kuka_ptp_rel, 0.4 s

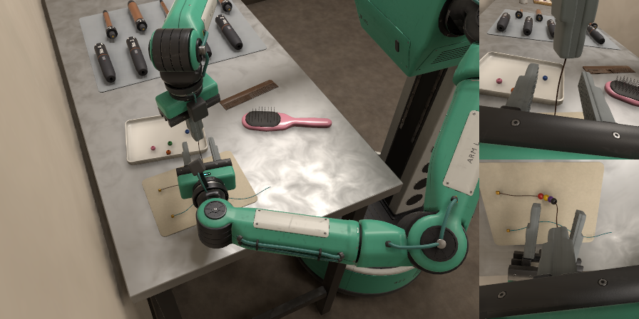R joints 89 -5 -85 60 -90 95 -41, 631 133 161, -7 0 -100, -96 -28 6, 0. L joints 46 39 -51 79 142 -67 92, 630 127 115, -9 -99 -6, -100 9 0, 46. Torso joints 643. Base. Camera 716 741 789, -18 -62 -76, -95 31 -3

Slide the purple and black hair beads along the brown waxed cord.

; hold
